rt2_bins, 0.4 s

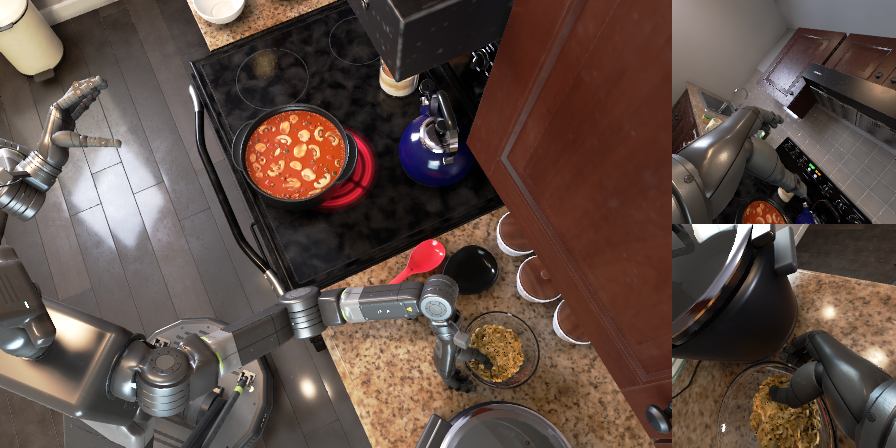R 260 -787 69, 0 -83 -56, -81 33 -48, 44, tips 15 18 124, 21 77 125, 4 77 125, -12 77 122, -27 79 109. L 416 23 451, 60 -80 -2, -76 -56 -33, 96, tips 15 12 123, 21 -106 124, 4 -106 125, -13 -107 122, -28 -104 102. Camera 47 -604 1344, 32 16 -93, 35 -94 -4

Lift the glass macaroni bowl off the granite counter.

0 129 128 122 128 128 128 139 128 122 128 128 130 128 128 127 128 128 128 128 128 128 128 128 128 128 128 128 128 0 128 128 128 128 128 128 128 128 128 128 128 128 128 128 128
